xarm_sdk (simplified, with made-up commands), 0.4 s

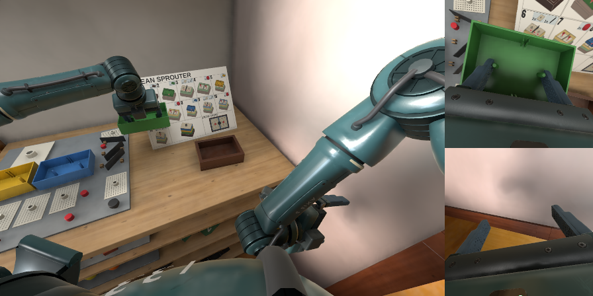R 352 -170 93, 48 -82 -33, 38 -15 91, 110. L 526 407 173, 43 30 -85, 56 -83 0, 85. Base. Camera 110 22 488, 72 19 -67, 26 -97 0
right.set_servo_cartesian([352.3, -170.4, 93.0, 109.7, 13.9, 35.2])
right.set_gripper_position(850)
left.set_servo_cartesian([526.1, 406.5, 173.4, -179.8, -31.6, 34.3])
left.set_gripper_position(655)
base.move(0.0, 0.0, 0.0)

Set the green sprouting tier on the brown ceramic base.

right.set_servo_cartesian([352.3, -170.4, 92.9, 109.7, 13.9, 35.2])
left.set_servo_cartesian([548.9, 306.1, 160.5, -180.3, -31.6, 33.0])
left.set_gripper_position(610)
base.move(-0.1, 0.0, 0.0)
